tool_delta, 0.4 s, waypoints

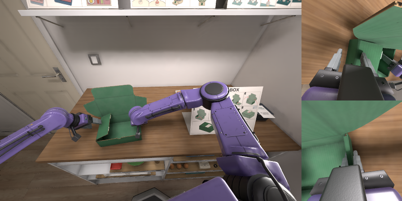R -76 581 396, -6 92 40, 98 -1 18, 13. L -338 513 346, 27 86 44, 91 -37 17, 59. Base. Head -18 43. Camera 608, 0 68 73, 100 0 0

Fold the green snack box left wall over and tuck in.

R498499507499500499487 L487530536510500505501 B500500500
